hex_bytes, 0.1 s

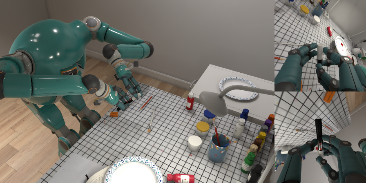R -59 712 804, 52 75 41, -33 -27 90, 8, tips 0 -13 145, 12 12 146, -12 12 146. L -12 683 818, 51 54 -67, -34 -59 -73, 13, tips 0 15 145, 12 -15 147, -12 -15 147. Camera 844, -1 63 78, 100 1 0

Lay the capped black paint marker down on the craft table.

800800800800800800FFF8007F3807800800800800800800800800800800800800D648008318028007D68018007D6801
